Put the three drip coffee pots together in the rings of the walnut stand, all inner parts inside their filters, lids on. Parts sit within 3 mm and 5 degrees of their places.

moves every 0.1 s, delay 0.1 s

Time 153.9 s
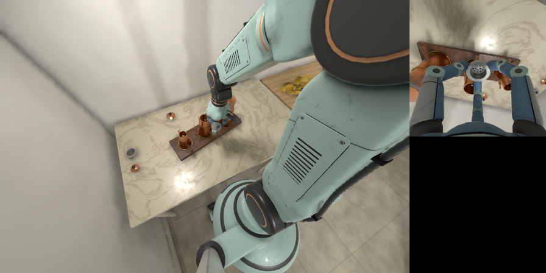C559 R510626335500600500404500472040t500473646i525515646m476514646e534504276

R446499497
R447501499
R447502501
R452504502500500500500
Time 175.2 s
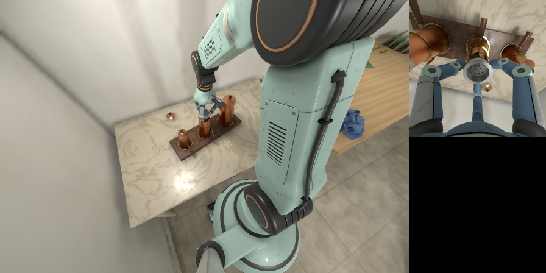C559 R497626355500600500404500472052t500467646i529517646m470517646e526510292

R500510499
R500510500
R500511500
R500511500
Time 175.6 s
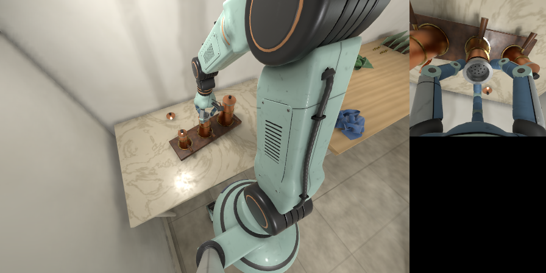C559 R497631354500600500404500472052t500467646i529517646m470517646e525512294

hold
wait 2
R500501500t500508498i490494497m510494497
Rt500503499i496498499m504498499
Rt500499500i501501500m499500500
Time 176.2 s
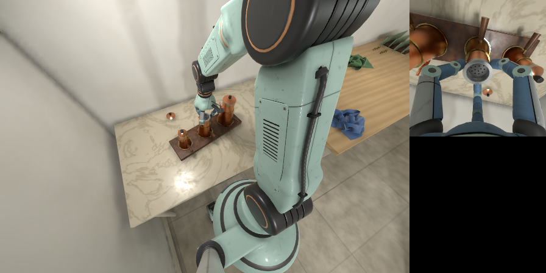C559 R497634354500600500404500472053t500466646i530518647m469517646e524513296

Rt500497500i503502500m497501500
Rt500495500i504502500m496502500
Rt500493500i506503500m494504500
Rt500495500i504502500m497503500
hold
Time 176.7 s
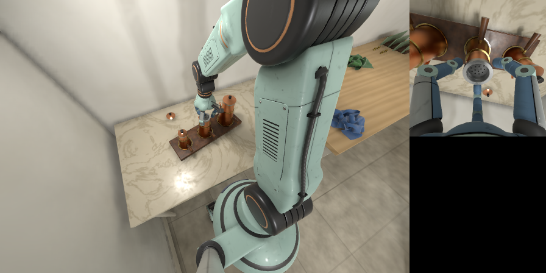C559 R497634354500600500404500472063t500461646i534520647m465519646e524513296

R500498500
R500489500
R498480501
R486477508
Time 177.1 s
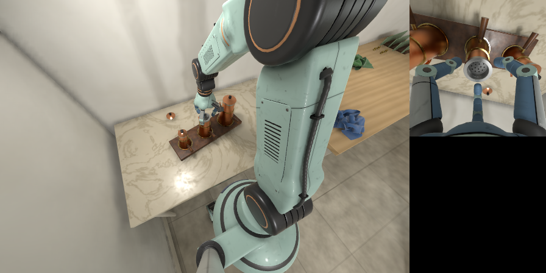C559 R497631354500600500404500472067t500458646i536521647m464521646e525512295

R472480517
R462490523
R456500527
R454508528
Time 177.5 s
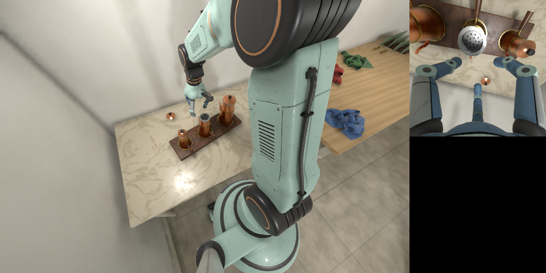C559 R486624361500600500404500472067t500458646i536521647m464521646e521514297

R455513527
R455518526
R457522526
R460526524
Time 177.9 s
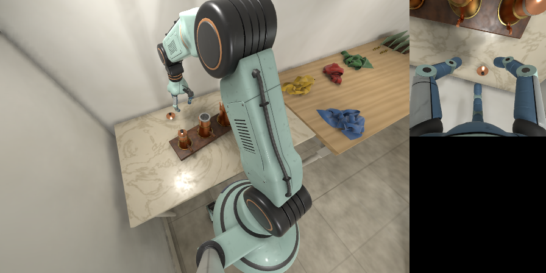C559 R463630374500600499404500472067t500458646i536521647m464521646e509526309

R462531523
R465535522
R468537519
R475534515
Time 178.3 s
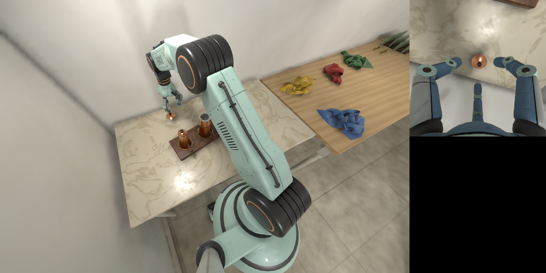C559 R447644383500600499404500472067t500458646i536521647m464521646e497544319

R483529511
R492521506
R498513502
R500506500
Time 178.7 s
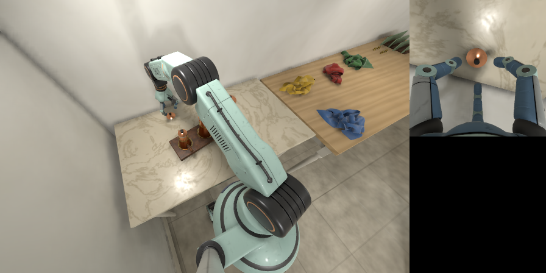C559 R441655387500600499404500472067t500458646i536521647m464521646e491559324

hold
hold
hold
R500511501t500505500i495497500m505497500
R500521502t500512500i490494500m510494500
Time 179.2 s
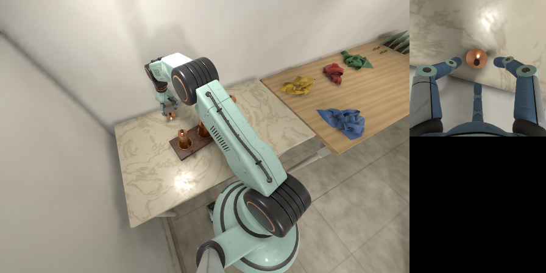C559 R441656387500600500404500472067t500458646i536521647m464521646e491559324

R501523502i490494500m510494500
R500519501t500511500i490494500m510494500
R500512500t500510500i491494500m510494500
R500505500t500503499i496498499m503498499
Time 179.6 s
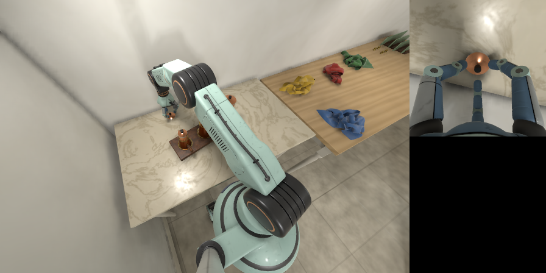C559 R441665387500600500404500472043t500471646i525515647m474515646e490564326

Rt500503500i497498500m503498500
Rt500502500i497498499m503498499
Rt500507498i492495497m508495497
Rt500501500i498499500m501499500
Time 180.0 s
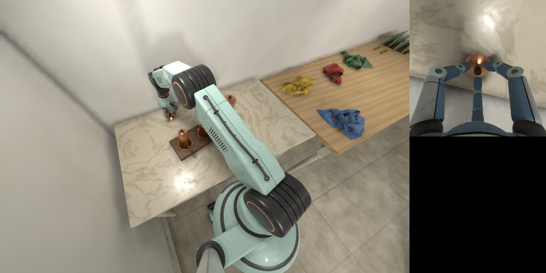C559 R441666387500600500404500472030t500477646i520511646m480512646e490565326

Rt500503499i495497498m505498499
Rt500499501i500500501m499501501
Rt500504499i495497498m505497498
Rt500500501i501500501m500500501
Rt500502501i499500502m501499502
Rt500502501i500500502m500500502
Rt500504501i498499501m502499501
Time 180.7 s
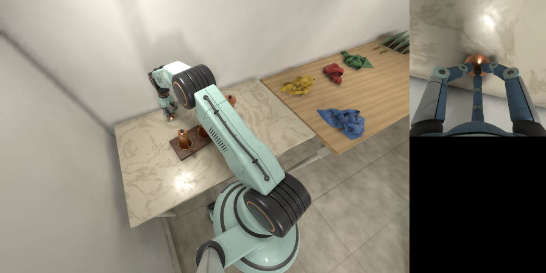C559 R441666387500600500404500472019t500481646i515508646m485509646e490565326

Rt500504500i496498500m504498500
Rt500505500i496498500m504498500
Rt500505500i496498500m504497500
Rt500501499i498499499m502499499
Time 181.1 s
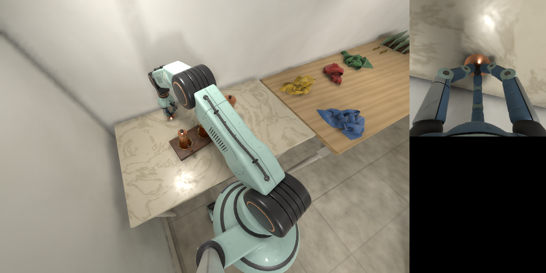C559 R441666387500600500404500472012t500486647i512507647m488507647e490565326

Rt500504497i494496496m506496496
Rt500507495i490494493m510494493
Rt500509496i489494494m511494494
R501498500
R504487498m510495495
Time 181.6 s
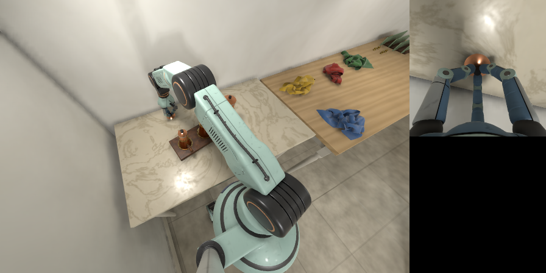C559 R441666387500600500404500472009t500487646i511506646m489506646e490565326

R509474495
R518465489m510494494
R527460484
R532459481
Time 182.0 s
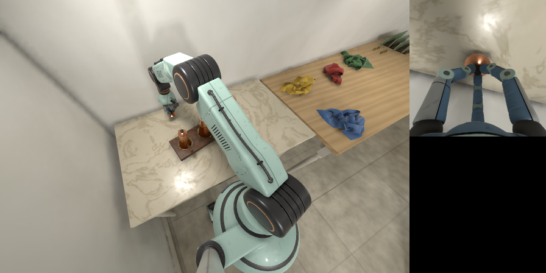C559 R445657385499600500404500472009t500487646i511507646m489507646e493555323

R532461481
R533462480
R535463479
R536465478
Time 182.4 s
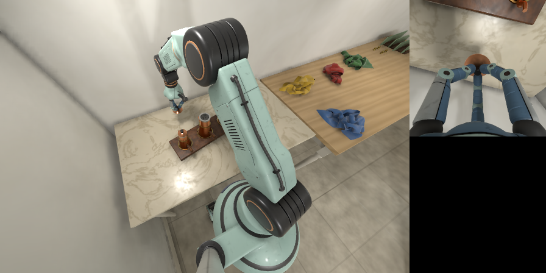C559 R459639377499600500404499472009t500487646i511507646m489507646e504534314

R537465478
R538468477
R540470476
R541475475
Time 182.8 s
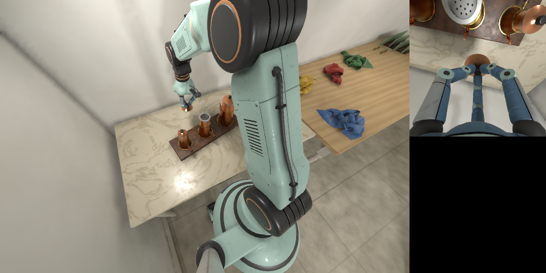C559 R476624367499600501404499472009t500487646i511507646m489507646e516519302

R541480476i490493494
R536489479
R528497483
R516503491
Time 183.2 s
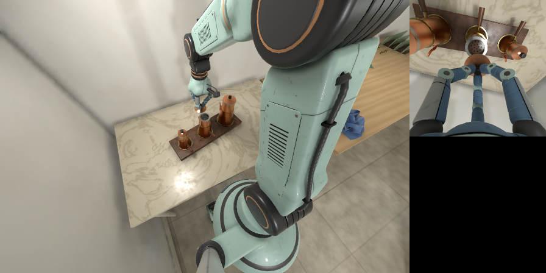C559 R493616357499600501404499472009t500487646i511506646m489506646e527509289

R505506497
R500505500
hold
R500501500
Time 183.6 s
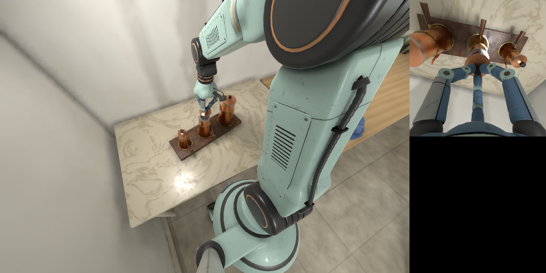C559 R497617355500600500404500472009t500487646i511506646m489506646e528508287

hold
hold
hold
hold
R499507500
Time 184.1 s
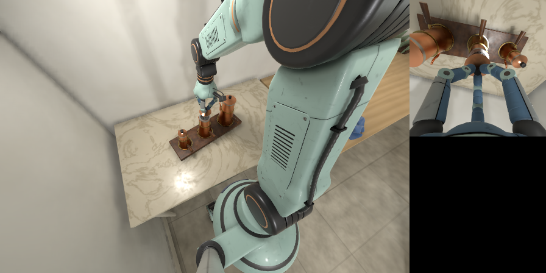C559 R497618355500600500404500472009t500487646i511506646m489506646e528508288

R498514499
R498515499
R499512500
R500510500
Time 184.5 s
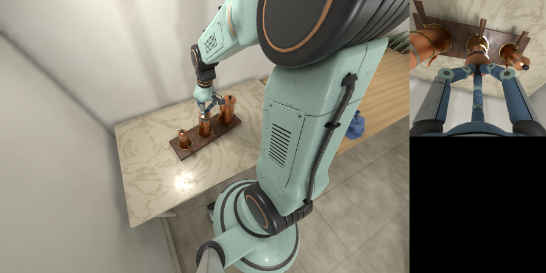C559 R497622354500600500404500472009t500487646i511506646m489506646e527509290

R501508500
R501507499
R501506499
R500504500
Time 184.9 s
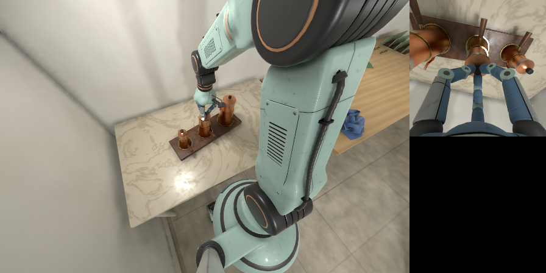C559 R497626354500600500404500472009t500487646i511506646m489506646e526510292

hold
hold
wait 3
R500501499
hold
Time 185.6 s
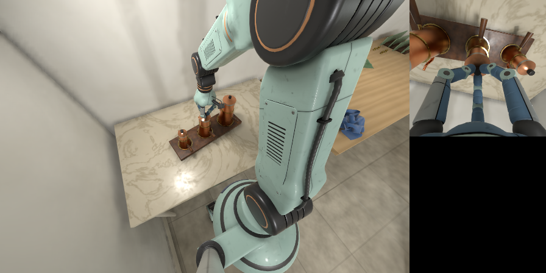C559 R497627354500600500404500472009t500487646i511506646m489506646e526511292

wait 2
Rt500504498i495497497m505497498
Rt500499500i499500500m501500500
Rt500498500i502501500m498501500
Rt500496500i504502500m496502500
Rt500490500i510505500m491505500
Rt500478500i519511500m480511500
